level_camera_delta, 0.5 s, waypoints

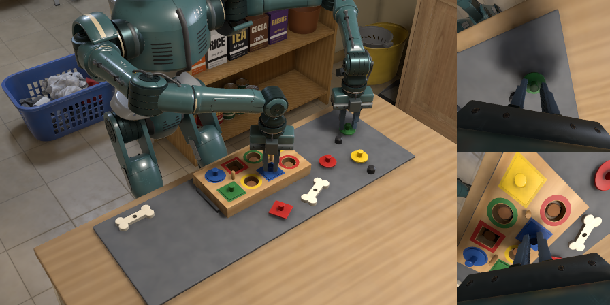R 94 1009 1126, 0 100 1, 100 0 -6, 15. L 336 1038 1336, 0 100 0, 100 0 4, 27. Base. Camera 1073, -1 65 76, 100 2 0

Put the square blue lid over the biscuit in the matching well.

R500501500500500500515 L500500500500500500486 B500500500
